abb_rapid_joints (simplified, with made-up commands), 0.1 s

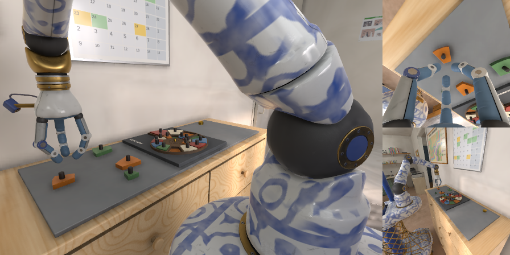R joints -56 40 -55 94 35 65 62, 521 153 81, 0 -1 -100, 35 -94 1, 24, tips 0 -20 147, 17 10 147, -17 10 147. Torso joints 536. Base. Camera 25 283 266, 63 -73 -27, -76 -65 2
MoveAbsJ [-55.9,39.8,-54.6,93.7,34.6,65.1,62.1], v10, fine, tool0;
g_MoveTo 24.0;
Set_thumb [0.0,-20.2,146.8];
Set_index [17.3,10.0,146.7];
Set_middle [-17.1,9.9,146.9];
Set_torso [535.9];
Set_base [0.0,0.0,0.0];

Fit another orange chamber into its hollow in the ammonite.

MoveAbsJ [-56.0,40.7,-53.6,91.9,35.4,65.8,63.7], v150, fine, tool0;
g_MoveTo 23.8;
Set_thumb [0.0,-20.3,146.8];
Set_index [17.4,10.0,146.6];
Set_middle [-16.5,9.5,147.0];
Set_base [0.0,-0.1,0.0];
